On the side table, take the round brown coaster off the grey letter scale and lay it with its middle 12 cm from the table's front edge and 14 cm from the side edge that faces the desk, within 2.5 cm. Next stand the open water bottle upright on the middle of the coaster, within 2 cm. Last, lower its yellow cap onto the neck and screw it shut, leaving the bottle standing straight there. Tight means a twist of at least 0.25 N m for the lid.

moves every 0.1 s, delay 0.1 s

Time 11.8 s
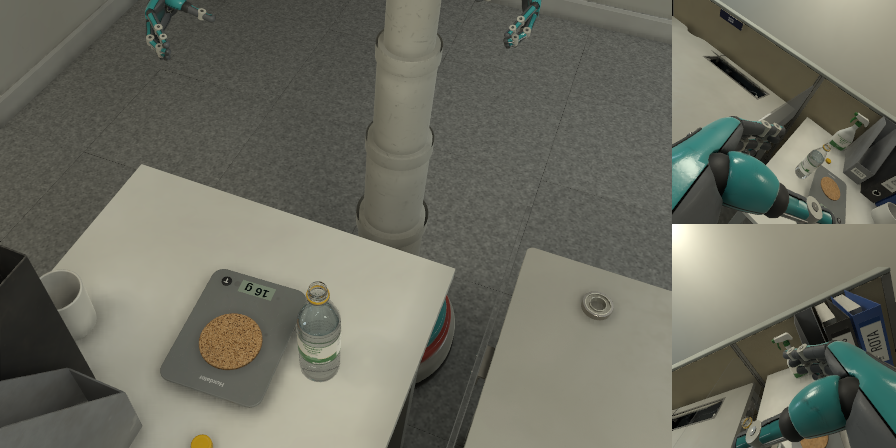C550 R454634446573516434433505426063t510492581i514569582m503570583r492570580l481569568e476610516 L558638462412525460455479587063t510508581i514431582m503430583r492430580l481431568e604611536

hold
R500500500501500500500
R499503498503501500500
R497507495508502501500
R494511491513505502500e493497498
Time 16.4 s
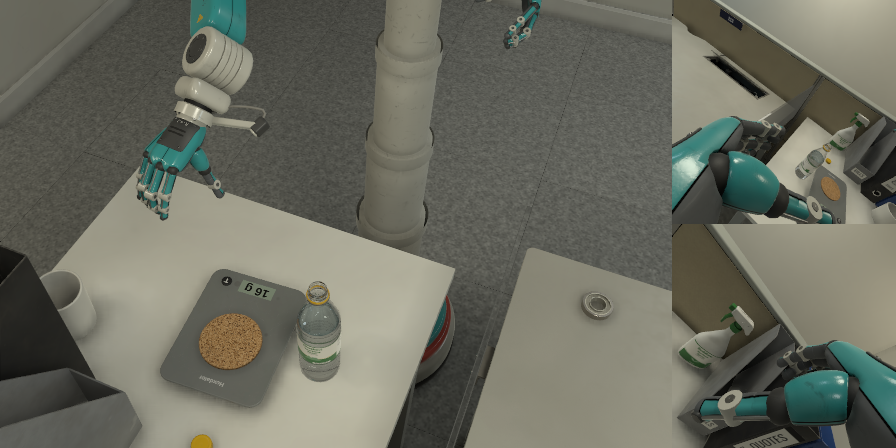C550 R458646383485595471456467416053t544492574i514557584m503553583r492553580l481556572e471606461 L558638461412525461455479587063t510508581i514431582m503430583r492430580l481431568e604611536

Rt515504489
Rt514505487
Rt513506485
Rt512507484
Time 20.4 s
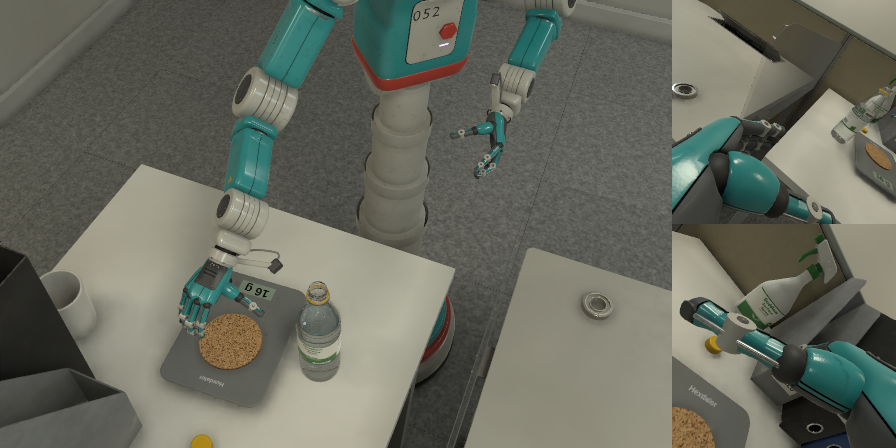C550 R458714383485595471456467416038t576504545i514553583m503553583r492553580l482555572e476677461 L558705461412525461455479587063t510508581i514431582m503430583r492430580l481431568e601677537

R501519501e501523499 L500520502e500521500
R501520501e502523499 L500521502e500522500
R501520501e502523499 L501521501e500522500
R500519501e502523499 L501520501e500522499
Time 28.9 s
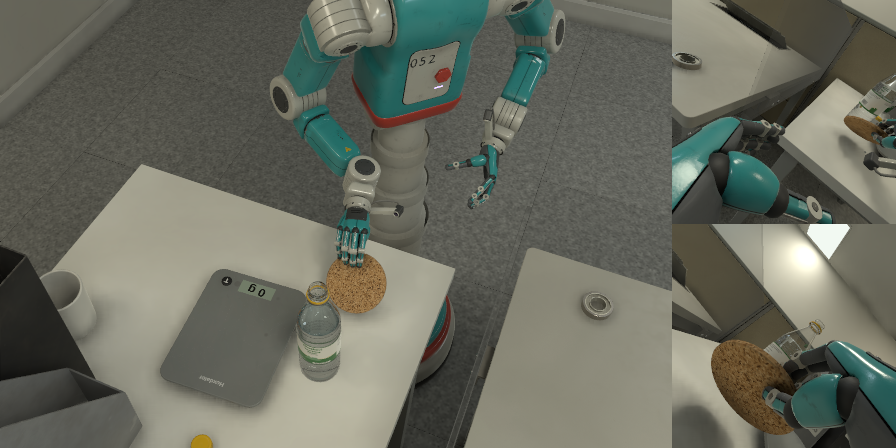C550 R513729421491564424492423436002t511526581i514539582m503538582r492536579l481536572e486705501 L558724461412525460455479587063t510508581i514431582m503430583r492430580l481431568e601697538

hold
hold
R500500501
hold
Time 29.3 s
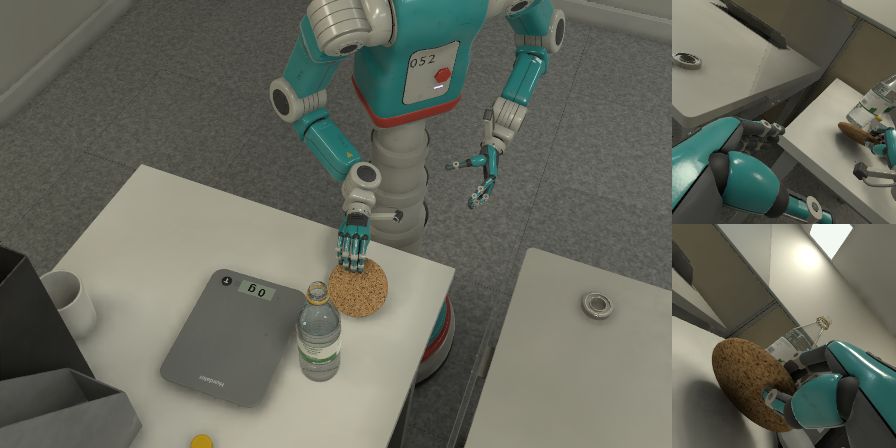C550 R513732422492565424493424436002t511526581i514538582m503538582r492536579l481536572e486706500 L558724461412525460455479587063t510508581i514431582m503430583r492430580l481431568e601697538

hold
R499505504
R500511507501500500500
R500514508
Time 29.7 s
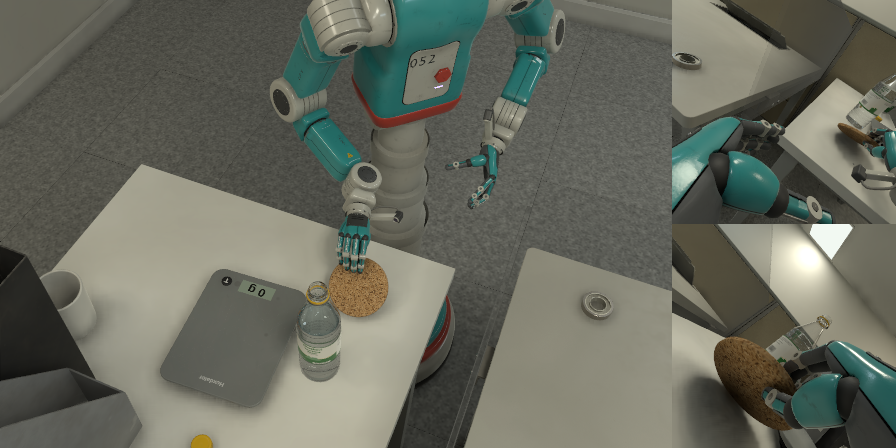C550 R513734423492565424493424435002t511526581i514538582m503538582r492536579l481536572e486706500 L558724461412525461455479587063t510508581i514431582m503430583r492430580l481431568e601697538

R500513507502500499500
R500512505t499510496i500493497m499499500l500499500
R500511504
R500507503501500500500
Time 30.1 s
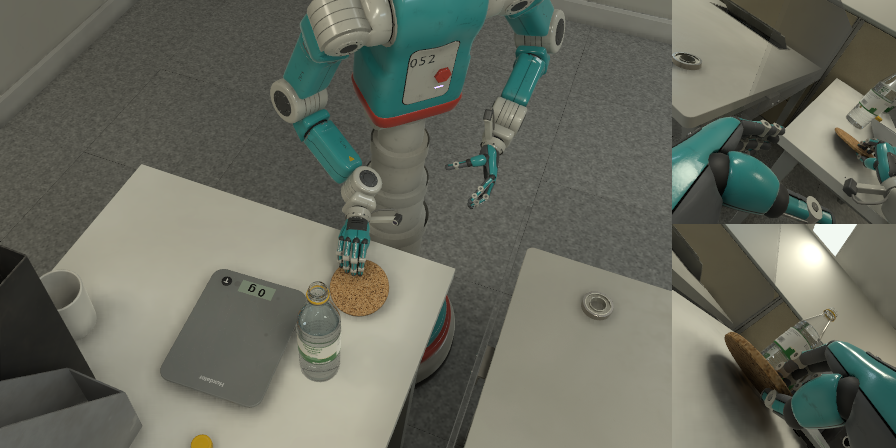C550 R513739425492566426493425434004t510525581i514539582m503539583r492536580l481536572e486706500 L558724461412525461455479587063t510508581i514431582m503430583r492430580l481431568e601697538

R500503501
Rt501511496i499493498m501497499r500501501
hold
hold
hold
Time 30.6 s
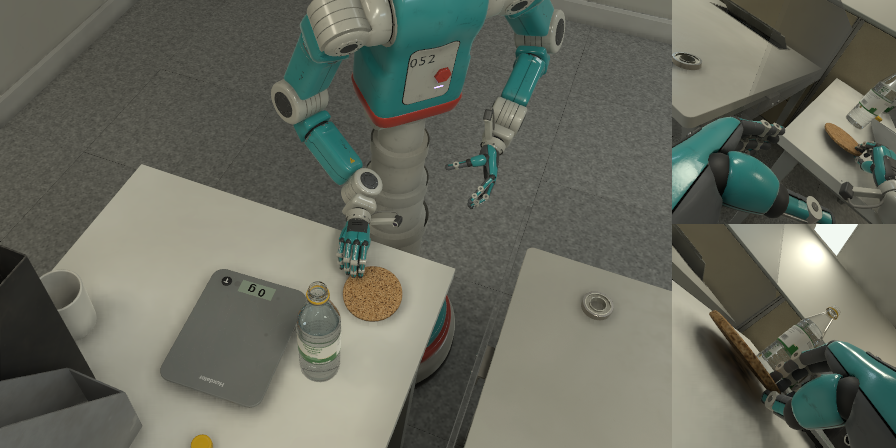C550 R513741426492567426493426434005t509524582i514538582m503539583r492536580l481535572e486706499 L558724461412525460455479587063t510508581i514431582m503430583r492430580l481431568e601697538

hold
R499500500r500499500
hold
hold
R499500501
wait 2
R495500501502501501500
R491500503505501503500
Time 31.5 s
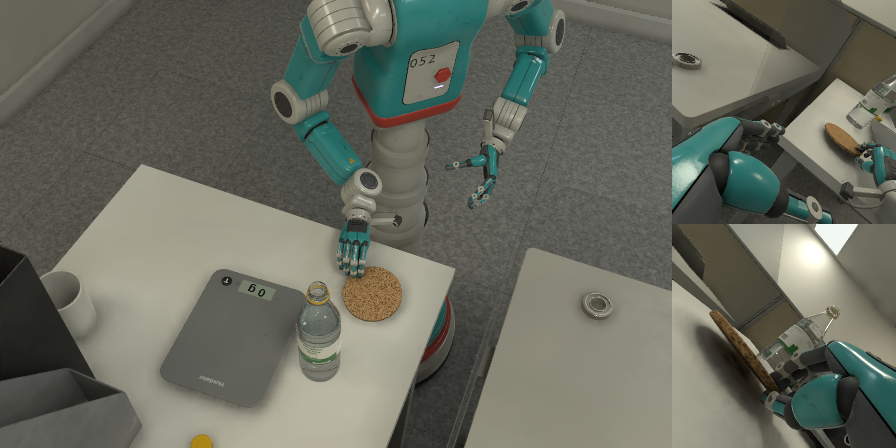C550 R513741426492567426493426433005t509524582i514538582m503540583r492535580l481535572e486706499 L558724461412525461455479587063t510508581i514431582m503430583r492430580l481431568e601697538

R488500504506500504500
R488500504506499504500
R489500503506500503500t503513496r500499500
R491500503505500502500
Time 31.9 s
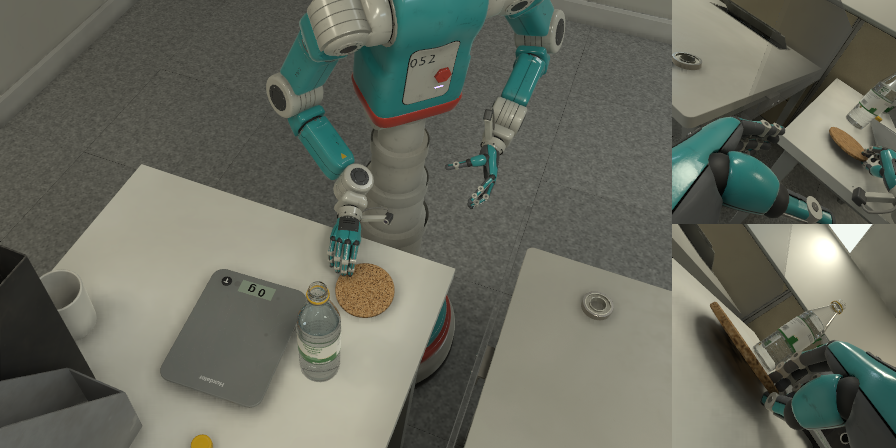C550 R508741427488572432496431428006t509523582i514539582m503539583r492535580l481535572e484705501 L558724461412525460455479587063t510508581i514431582m503430583r492430580l481431568e601697538

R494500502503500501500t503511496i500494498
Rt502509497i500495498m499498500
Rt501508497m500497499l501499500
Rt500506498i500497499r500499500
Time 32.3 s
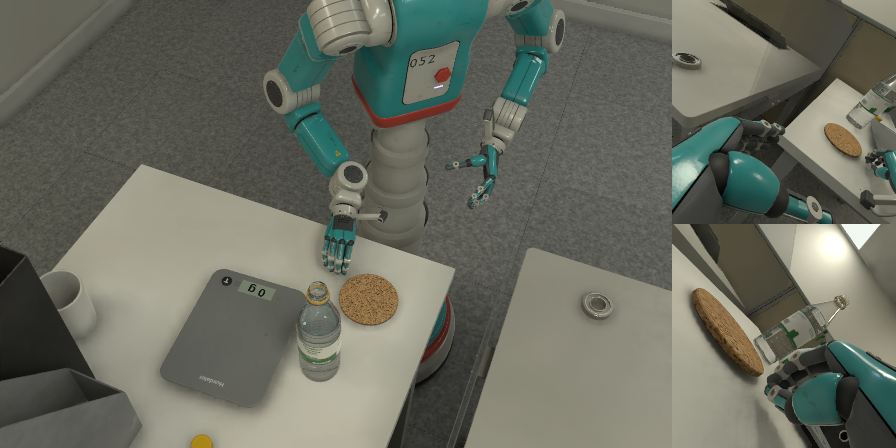C550 R506741427487575435497434425000t511529580i514536581m503537582r492534580l481535572e483704503 L558724461412525461455479587063t510508581i514431582m503430583r492430580l481431568e601697538

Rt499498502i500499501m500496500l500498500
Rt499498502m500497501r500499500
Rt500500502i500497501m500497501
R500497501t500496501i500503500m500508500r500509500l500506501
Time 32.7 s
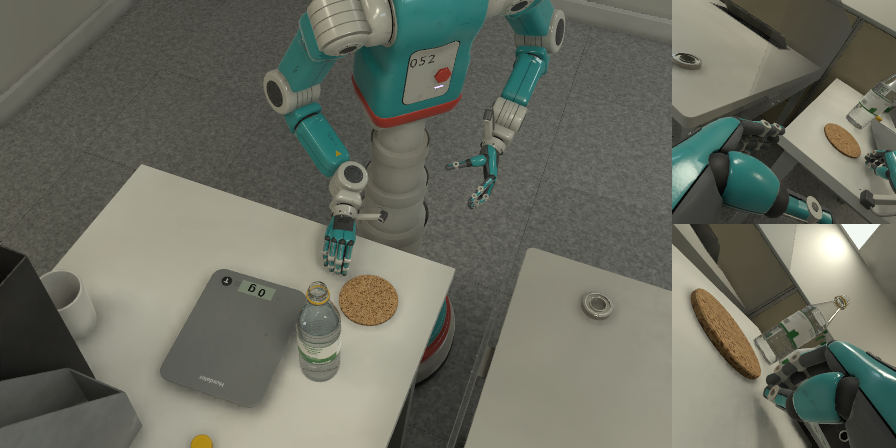C550 R506741427487575435497434425000t510528582i514536583m503534583r492533580l481534572e483704503 L558724461412525461455479587063t510508581i514431582m503430583r492430580l481431568e601697538

R501487500500499501500t500479500i500519500m500522500r499522500l501519501
R502479498502496501500t500478499i500520499l500520501
R506481493505488501500t500483499r500513500
R511487487508479502500r501506500l501508499
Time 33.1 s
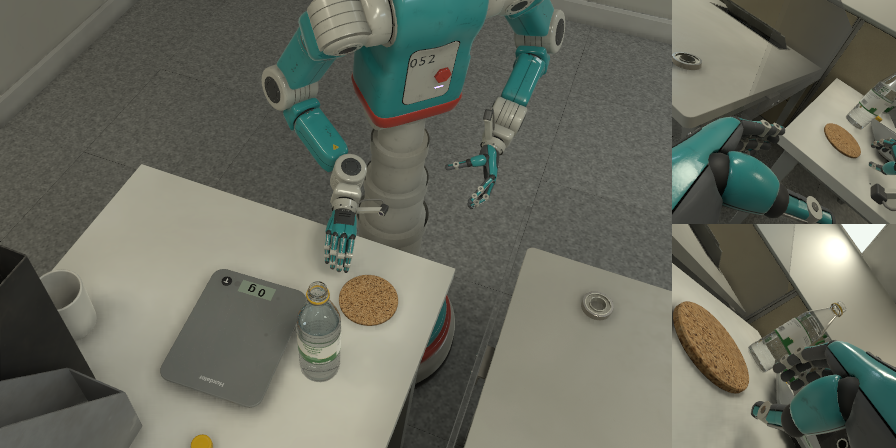C550 R507735427489576436501435424032t510510583i514553583m503553583r491552580l481552573e482703504 L558724461412525460455479587063t510508581i514431582m503430583r492430580l481431568e601697538

R515494484509474502500
R516498483510473502500
R516500483511473502500
R516501483511473502500
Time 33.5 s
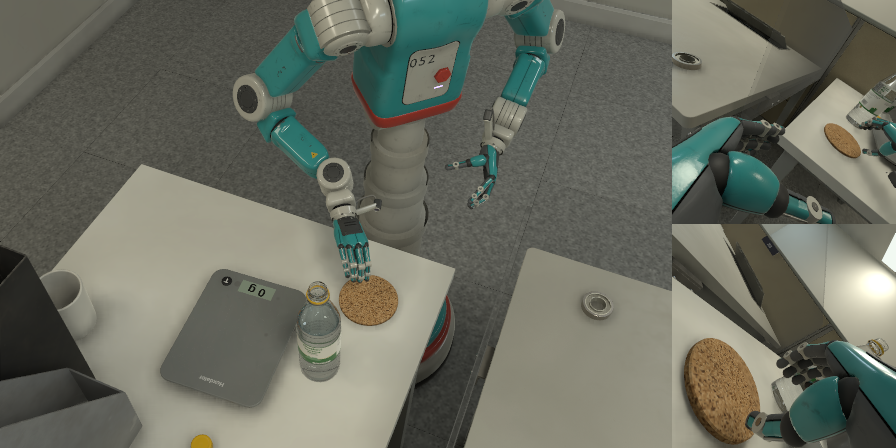C550 R514734420508584446532447422040t510506582i514556582m503556583r492556580l482557572e471699492 L558724461412525461455479587063t510508581i514431582m503430583r492430580l481431568e601697538

R516501484511473502500
R516501484510473502500
R513501485509476502500
R512500487509479502500
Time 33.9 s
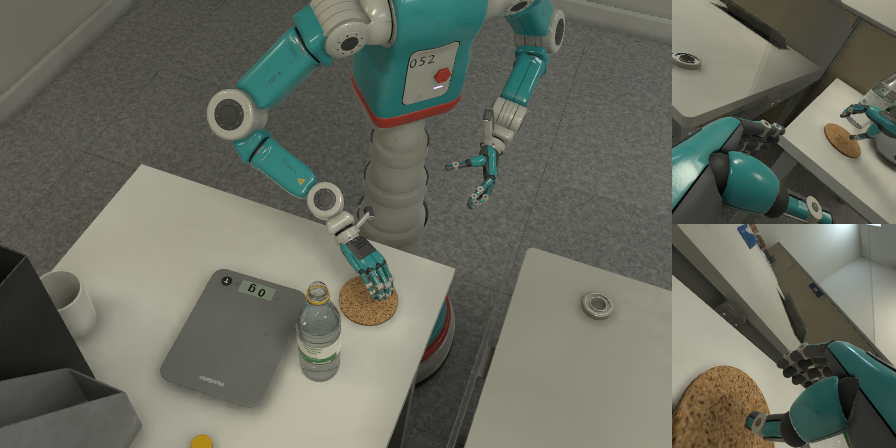C550 R521735413523591466563459434040t510506582i514556582m503556583r492556580l482557572e463690469 L558724461412525460455479587063t510508581i514431582m503430583r492430580l481431568e601697538

R511499489508482502500
R509499491506485501500
R505499494503490501500
R502499498
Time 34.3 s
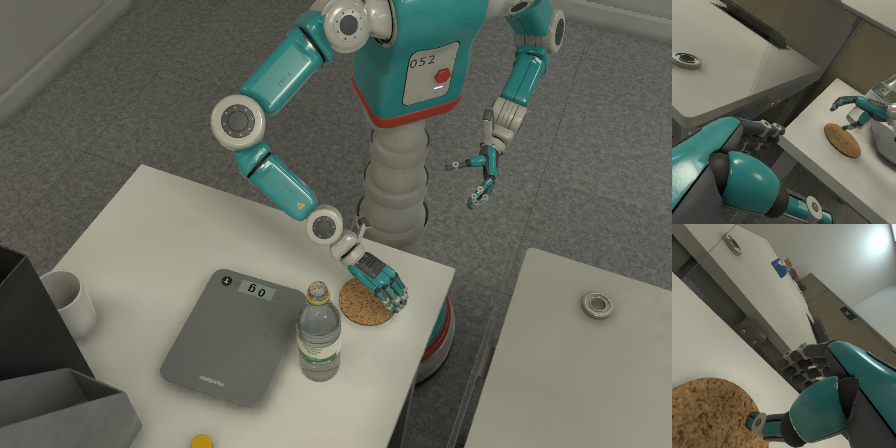C550 R525735409527594481578467447040t510506582i514556582m503556583r492556580l482557572e466679452 L558724461412525461455479587063t510508581i514431582m503430583r492430580l481431568e601697538

R501500501501499500500
hold
hold
Rt506494500i500497500m500497500r500497500l499502499
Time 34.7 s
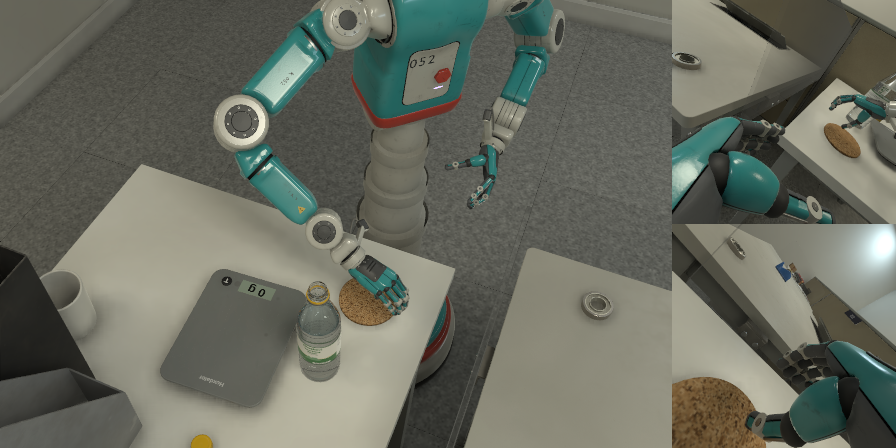C550 R525735408527595483579468448040t510506582i514556582m503556583r492556580l482557572e467677449 L558724461412525460455479587063t510508581i514431582m503430583r492430580l481431568e601697538

Rt505496501
Rt505496501l499500500
Rt505496500l500498500
Rt505493499
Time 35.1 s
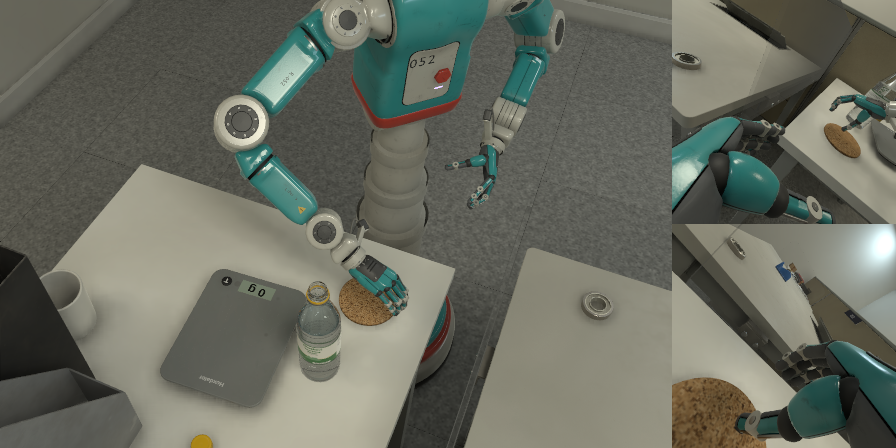C550 R526735408527595483579468448042t515501583i514553582m503553583r492553580l481558572e467678449 L558724461412525461455479587063t510508581i514431582m503430583r492430580l481431568e601697538

Rt505492498
Rt505493498l500498500
Rt505496498
Rt505498499
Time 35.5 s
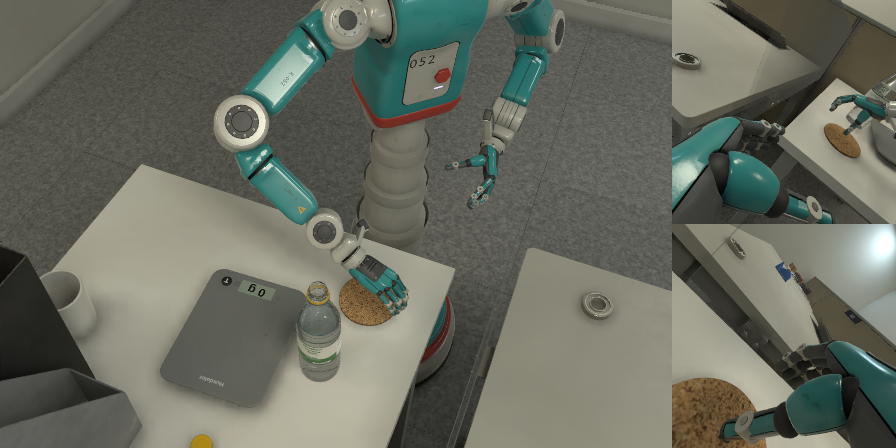C550 R526735408527595483579468448050t522492581i514553582m503553583r492553580l482555572e467678449 L558724461412525461455479587063t510508581i514431582m503430583r492430580l481431568e601697538

Rt506499499
Rt505500499
Rt506500499
Rt506500498
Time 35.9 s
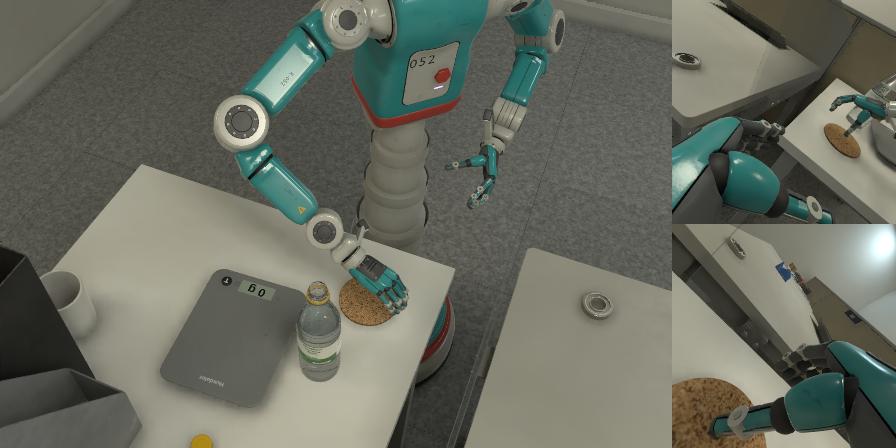C550 R526735408527595483579468448051t529491580i514553582m503553583r492553580l481555572e467678449 L558724461412525461455479587063t510508581i514431582m503430583r492430580l481431568e601697538

Rt506500498
Rt505500498
R501499502t503500499
Rt503500499
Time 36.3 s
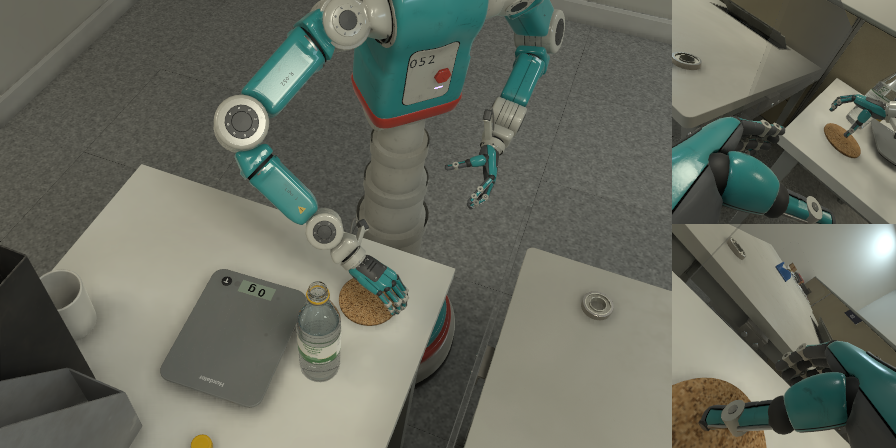C550 R526735408527595483579468448051t536491577i514553582m503553583r492553580l481555572e467678449 L558724461412525461455479587063t510508581i514431582m503430583r492430580l481431568e601697538

Rt504500499
Rt505500498
Rt505501498
Rt506501498
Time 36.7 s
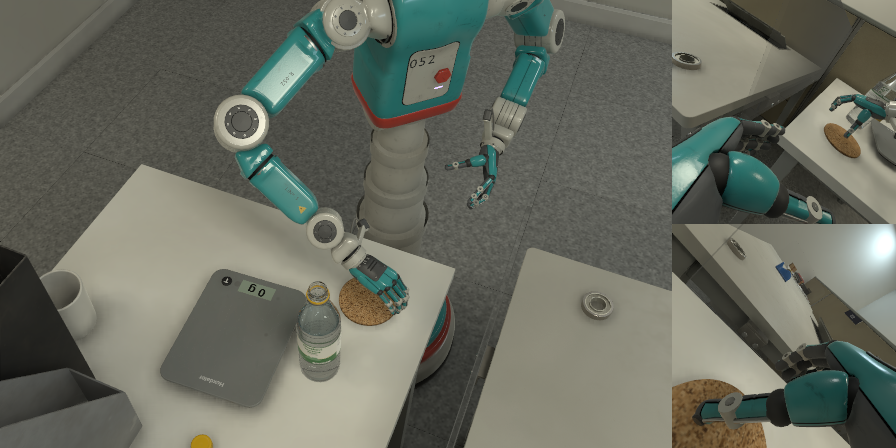C550 R526735409527595483579468448051t541491576i514553582m503553583r492553580l481555572e467678449 L558724461412525461455479587063t510508581i514431582m503430583r492430580l481431568e601697538

R501504502t505501498
R502513502t505501498
R503519502t506501497
R502519501t506501497
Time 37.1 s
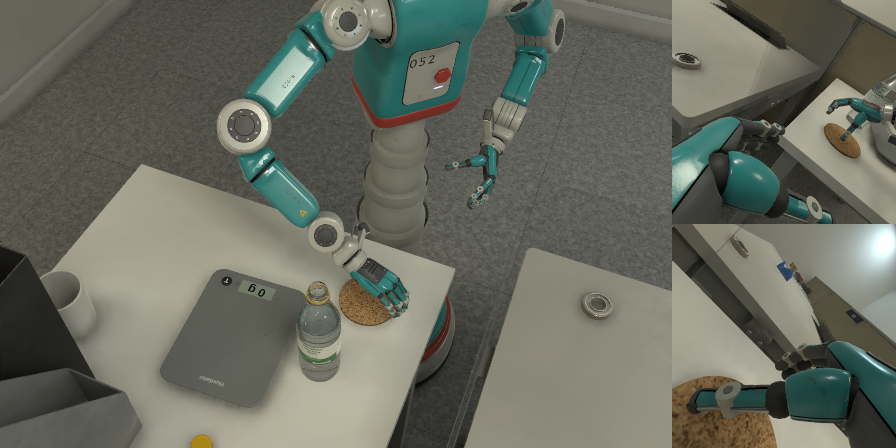C550 R526738409527595483579468448050t547493573i514553582m503553583r492553580l481555572e468680450 L558724461412525461455479587063t510508581i514431582m503430583r492430580l481431568e601697538

R500514502t506501496
R496511504t505502497
R493508506t504502497
R489505508t502502499
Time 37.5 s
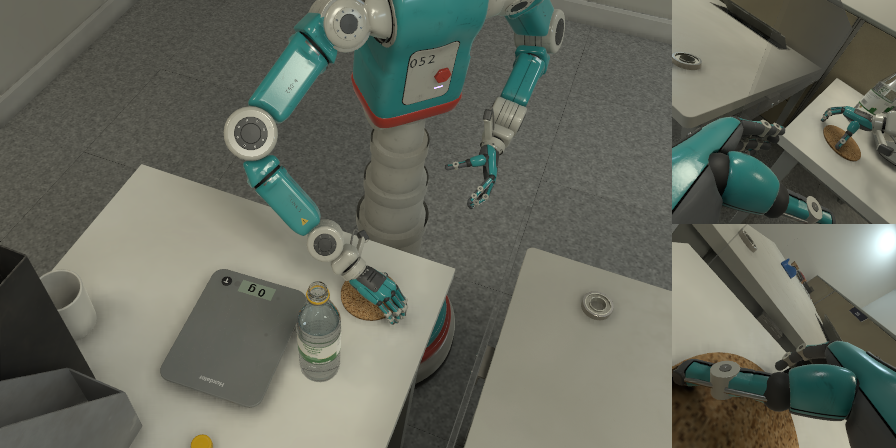C550 R526744410527595484579468448048t562495562i514553582m503553583r492553580l481555572e470684451 L558724461412525460455479587063t510508581i514431582m503430583r492430580l481431568e601697538

R486502509t502502498
R484501510t502501498
R487500508t503501497
Rm500500499
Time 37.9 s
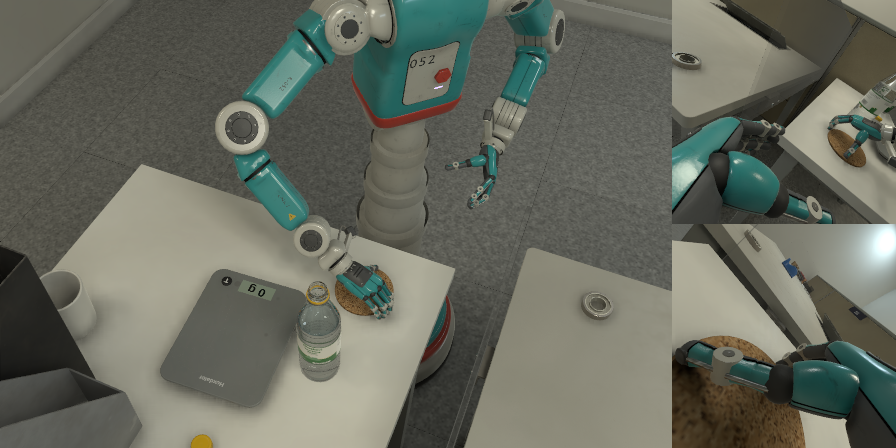C550 R520745413527595483579468448045t566499558i514553582m503554583r492553580l481555572e467684454 L558724461412525461455479587063t510508581i514431582m503430583r492430580l481431568e601697538

R499499502t503502496m500498499
Rt504502495
hold
R500498501t503501496m500501500
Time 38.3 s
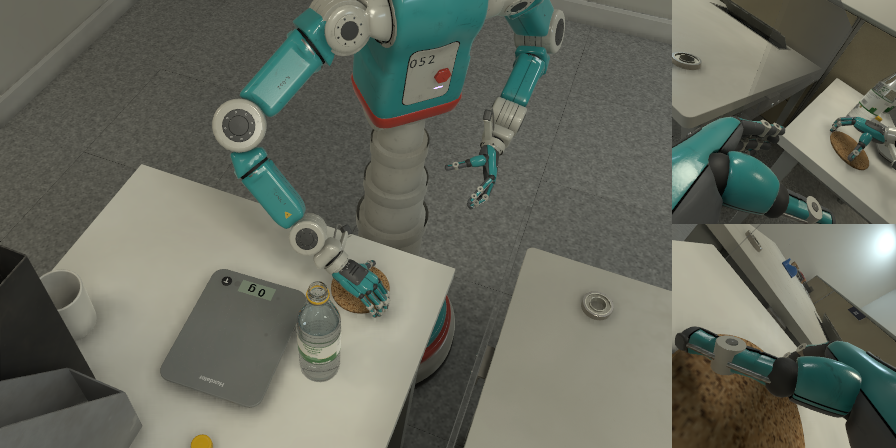C550 R519745413527595483579468448042t570500553i514553582m503552582r492553580l481555572e466684456 L558724461412525461455479587063t510508581i514431582m503430583r492430580l481431568e601697538

R502489500t503502495
R503478499t503503495
R503466500t503502495
R501457501500501499500t502502496
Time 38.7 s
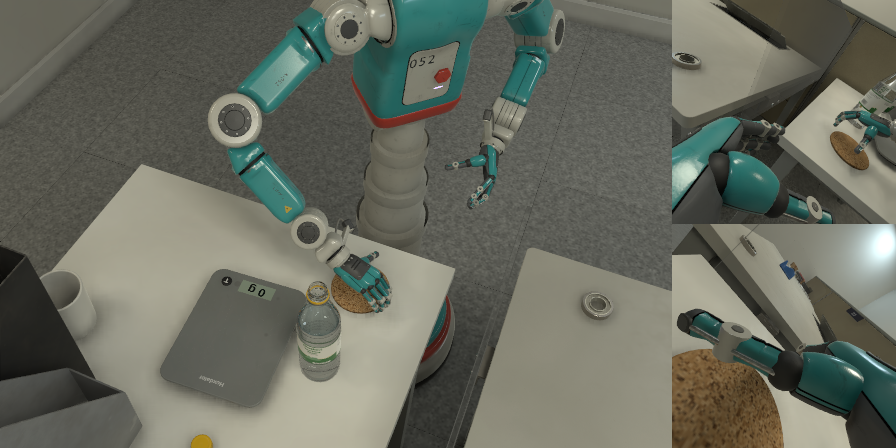C550 R520739413527595483579468448040t574503548i514553582m503553582r492553580l482555572e464681455 L558724461412525461455479587063t510508581i514431582m503430583r492430580l481431568e601697538

R497459501500506495500t501501498
R494465500501511491500
R493473500501512489500m500500501l501500500
R493484500501513488500
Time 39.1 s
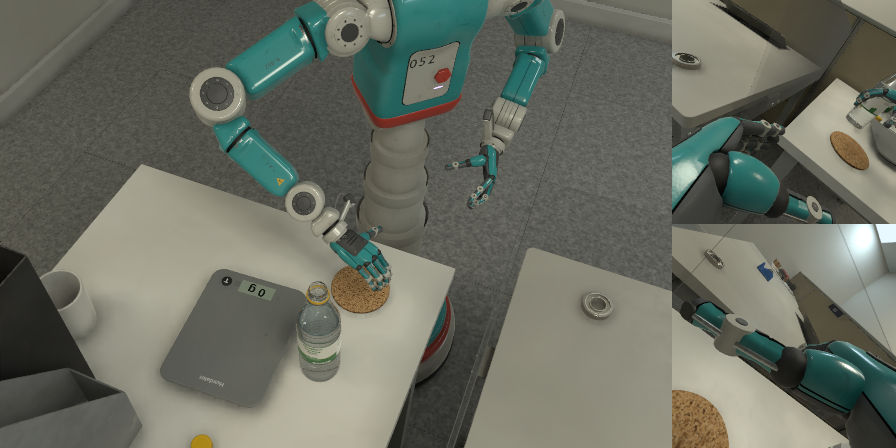C550 R519723412533592481570462440039t575504545i514553582m503553582r492553580l482555572e459672457 L558724461412525461455479587063t510508581i514431582m503430583r492430580l481431568e601697538

R491494500501515487500
R490497500501516487500
R488497499502518485500
R486497498502523481500
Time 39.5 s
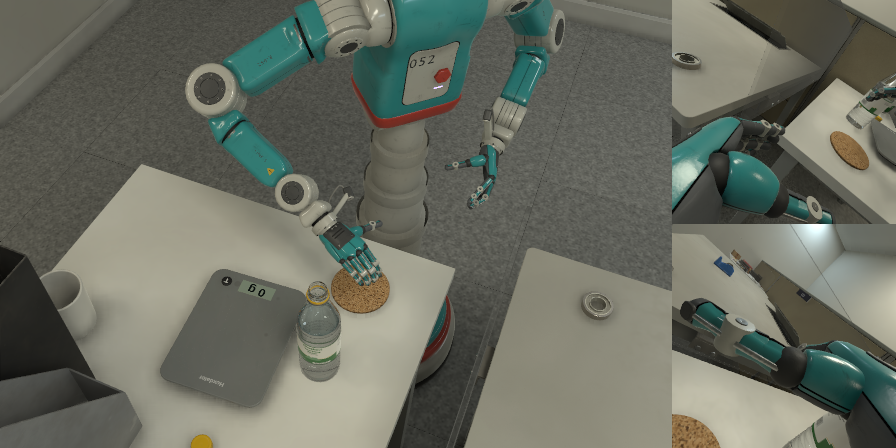C550 R515720412545585474548452426039t575504545i514553582m503553583r492553580l482555572e456677467 L558724461412525461455479587063t510508581i514431582m503430583r492430580l481431568e601697538

R483498498503527477500
R482498499503528476500
R484497499503528476500e527532536
R485497498503529476500e533530531
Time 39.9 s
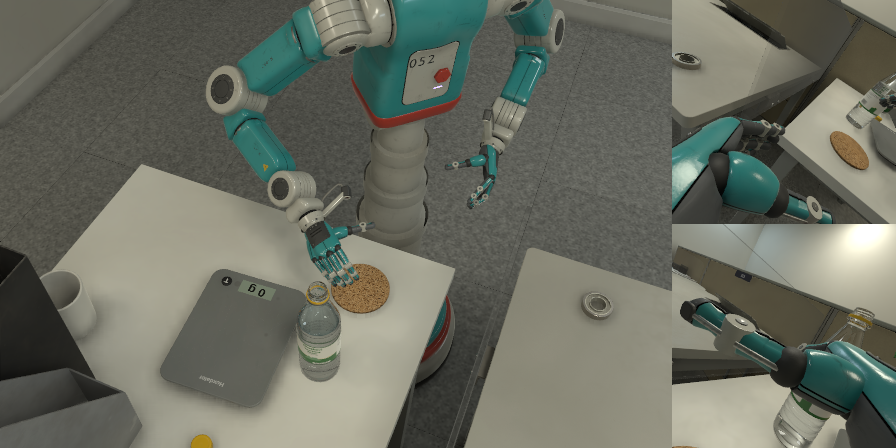C550 R508718410558570458500448415039t575504545i514553582m503553583r492553580l482555572e461691483 L558724461412525461455479587063t510508581i514431582m503430583r492430580l481431568e601697538

R486497495503529476500
R487497493503528476500
R489497491502528476500
R490497488502528476500
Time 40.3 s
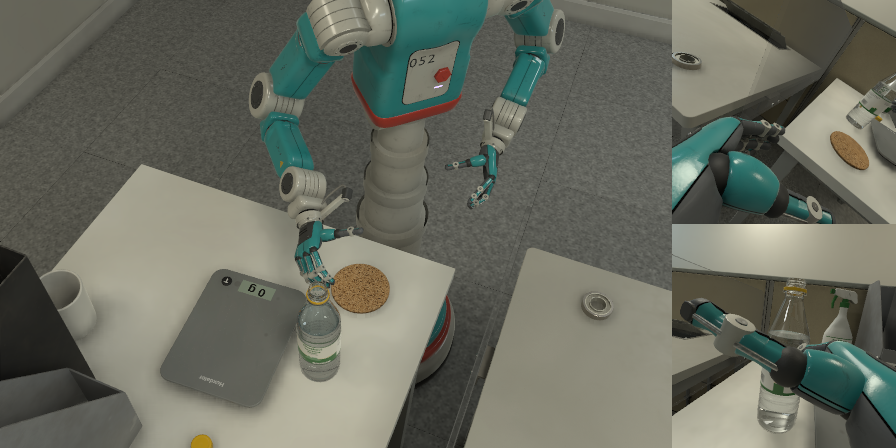C550 R503717407557552436450461423039t575504545i514553582m503553583r492553580l482555572e477703494 L558724461412525461455479587063t510508581i514431582m503430583r492430580l481431568e601697538

R491497487503528476500
R491497486503528476500e553512486
R492498488503525479500e542506484
R493498491502519484500e529502485
